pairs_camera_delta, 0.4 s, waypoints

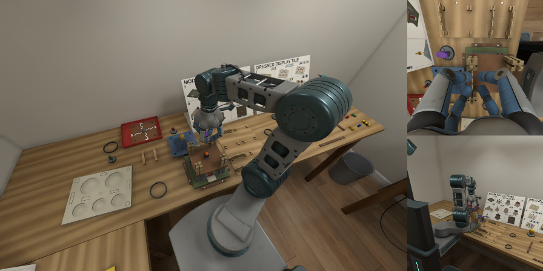R 18 2 685, 0 64 77, -41 70 -59, 25, tips 0 -22 157, 22 0 158, 0 22 158, -22 0 158. Base. Camera 705, 0 -65 -76

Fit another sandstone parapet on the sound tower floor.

position x=+90 y=+13 z=+15 rotation rx=-0.3 ry=+0.2 rz=-0.1 grip=-1 thumb thumb_x=+0 thumb_y=+0 thumb_z=+0 index index_x=+0 index_y=+0 index_z=+0 middle middle_x=+0 middle_y=+0 middle_z=-1 ring ring_x=+0 ring_y=+0 ring_z=+0 | base forward=+0 left=+0 turn_left=+0.0
